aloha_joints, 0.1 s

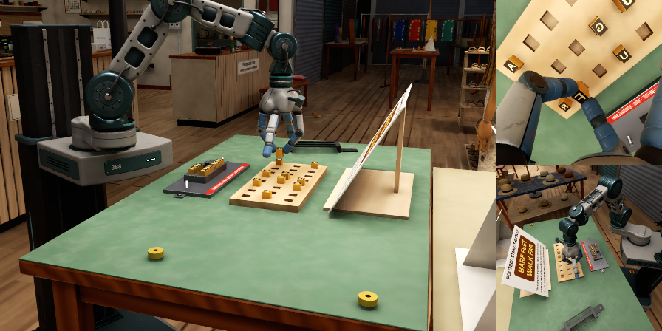R joints 15 -68 28 90 0 62 -153, 478 295 80, 1 0 -100, -90 -43 -1, 15, tips 0 -16 157, 118 0 143, 0 18 157, -117 0 144. Torso joints 578. Base. Camera 1358 -717 400, -68 69 -27, 71 70 0
[0.270, -1.193, 0.487, 1.572, 0.007, 1.075, -2.666, 0.09, 0.000, -0.016, 0.157, 0.118, 0.000, 0.143, 0.000, 0.018, 0.157, -0.117, 0.000, 0.144, 0.578, 0.000, 0.000, 0.000]

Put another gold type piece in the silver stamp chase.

[0.360, -1.312, 0.367, 1.751, 0.003, 1.020, -2.636, 0.00, 0.000, -0.014, 0.156, 0.116, 0.000, 0.145, 0.000, 0.015, 0.156, -0.117, 0.000, 0.144, 0.578, 0.000, 0.000, 0.000]
